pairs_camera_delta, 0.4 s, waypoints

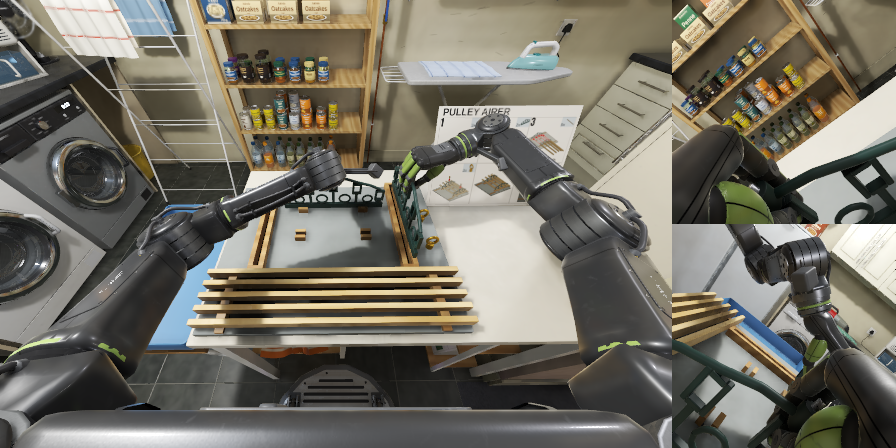R 187 -94 587, -44 65 62, -88 -17 -44, 0, tips 15 43 123, 20 51 124, 4 49 124, -12 48 122, -28 48 108. L -8 -117 647, -1 41 91, 1 91 -41, 0, tips 15 -41 124, 21 -50 126, 4 -53 124, -12 -48 122, -27 -52 109. Base. Head 0 50. Camera 546, 0 -64 -77

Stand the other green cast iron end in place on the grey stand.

R: position x=+1 y=-1 z=-3 rotation rx=+0.0 ry=+0.1 rz=+0.0 grip=+1 thumb thumb_x=-2 thumb_y=+12 thumb_z=-5 index index_x=+0 index_y=-6 index_z=-3 middle middle_x=+0 middle_y=-3 middle_z=-2 ring ring_x=+0 ring_y=+1 ring_z=+0 little little_x=+1 little_y=+0 little_z=+0 | L: position x=-21 y=-22 z=-37 rotation rx=+0.3 ry=+5.6 rz=+5.4 thumb thumb_x=+2 thumb_y=-17 thumb_z=-7 index index_x=-1 index_y=+12 index_z=-5 middle middle_x=+0 middle_y=+1 middle_z=-1 ring ring_x=+0 ring_y=+0 ring_z=+0 little little_x=+0 little_y=+1 little_z=+0 | base forward=+0 left=+0 turn_left=+0.0
